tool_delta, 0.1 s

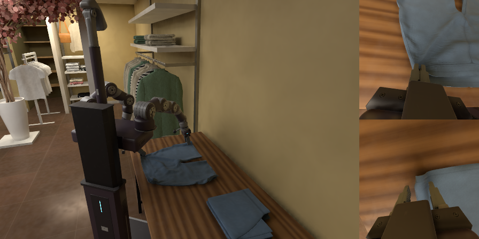R 63 847 1648, 20 98 6, 31 0 -95, 49. L -287 839 1440, 65 74 15, 22 0 -98, 5. Base. Camera 877, 0 36 93, 100 1 0

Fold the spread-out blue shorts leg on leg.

R498500508500500500500 L500500500500500500495 B500500500
